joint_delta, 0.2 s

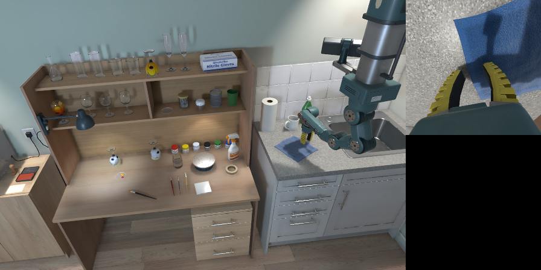R joints -8 -27 74 51 0 -99 -12, 366 -11 934, 0 0 -100, -33 94 0, 42. Torso joints 418. Base. Camera -960 1007 2132, 79 -17 -58, -25 -97 -5

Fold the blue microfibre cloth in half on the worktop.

R500505484492500521500499 B500500500
